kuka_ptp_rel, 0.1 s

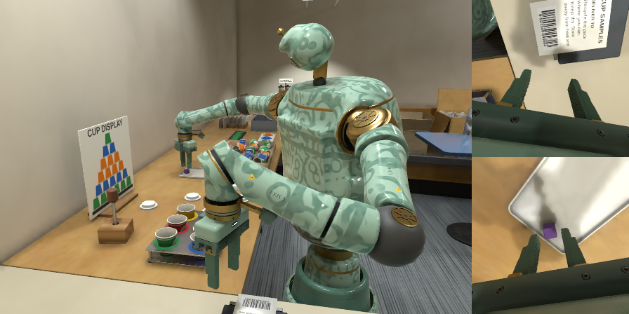R joints 56 86 -61 75 118 -89 -14, 394 -638 46, 0 0 -100, -47 88 0, 33. L joints 63 58 -43 109 129 -139 45, 472 336 132, 1 0 -100, 75 66 0, 57. Torso joints 271. Base. Camera 610 872 518, -28 -92 -28, -96 29 -1

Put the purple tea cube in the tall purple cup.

R: PTP_REL {A1 -0.25, A2 -0.57, A3 -0.10, A4 -0.71, A5 -0.22, A6 0.38, A7 -0.42}
L: PTP_REL {A1 0.04, A2 -0.06, A3 -0.04, A4 -0.07, A5 -0.01, A6 -0.03, A7 0.01}
